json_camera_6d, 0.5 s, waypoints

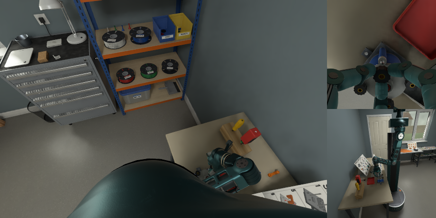R 236 278 701, -2 56 83, 42 75 -50, 20, tips 0 -18 152, 17 10 152, -15 9 152. Base. Camera 861, 0 -57 -82
{"arm": {"position": [0.236, 0.278, 0.701], "rotation": [0.906, -0.341, 0.250, 0.423, 0.754, -0.504], "gripper": 0.020, "thumb": [0.000, -0.018, 0.152], "index": [0.017, 0.010, 0.152], "middle": [-0.015, 0.009, 0.152]}, "base": [0.000, 0.000, 0.000]}

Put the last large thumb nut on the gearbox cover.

{"arm": {"position": [0.237, 0.289, 0.719], "rotation": [0.882, -0.368, 0.295, 0.470, 0.740, -0.480], "gripper": 0.005, "thumb": [0.000, -0.010, 0.149], "index": [0.006, 0.003, 0.147], "middle": [-0.004, 0.002, 0.147]}, "base": [0.000, 0.000, 0.000]}
